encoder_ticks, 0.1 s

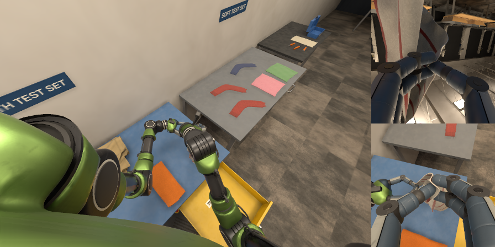R joints -51 7 130 -7 -79 127, 467 98 1267, 71 -9 -69, -11 -99 1, 0, tips 0 -5 141, 12 7 145, -12 4 143. L joints 23 7 74 86 -70 166, 540 163 1075, 3 -99 -17, 100 2 2, 0, tips 0 3 142, 12 -5 144, -12 -4 144. Torso joints 828. Base. Head 20 55. Camera 101 26 1823, 54 20 -82, 34 -94 0
1468,2122,3525,1967,1148,3494,0,0,-5,141,12,7,145,-12,4,143,2306,2125,2895,3027,1250,3933,0,0,3,142,12,-5,144,-12,-4,144,828,0,0,2048,2276,2673

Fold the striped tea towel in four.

1482,2104,3544,2021,1147,3452,0,0,16,128,12,-12,135,-12,-12,135,2322,2136,2904,2995,1222,3933,0,0,-17,129,12,13,135,-12,12,135,828,0,0,2048,2275,2673
